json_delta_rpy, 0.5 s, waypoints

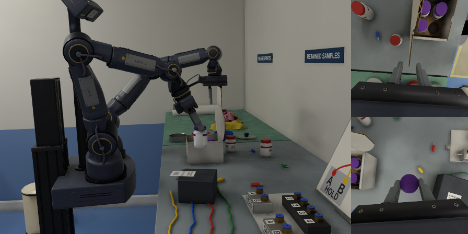R 408 -263 197, 44 0 -90, 0 -100 0, 41. L 573 120 238, -1 -7 -100, -99 14 0, 30. Base. Camera 142 -1490 429, 14 98 -15, 99 -15 -4

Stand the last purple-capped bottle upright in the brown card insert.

{"right": {"position": {"x": 31.5, "y": 201.0, "z": -0.5}, "rotation": {"roll": 0.5, "pitch": 0.0, "yaw": 16.2}, "grip": 0.34}, "left": {"position": {"x": 0.0, "y": 0.1, "z": 0.0}}}
